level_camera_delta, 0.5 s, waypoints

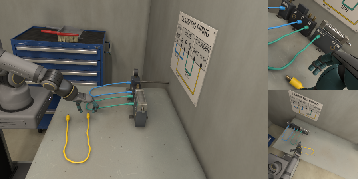R -163 519 718, 2 98 21, 99 -6 16, 40, tips 13 14 105, 20 66 106, 6 66 105. Base. Camera 571, 4 48 87, 100 -9 0

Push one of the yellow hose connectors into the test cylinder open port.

R501526506500500500489t500507500i500492500m500494500 B500500500
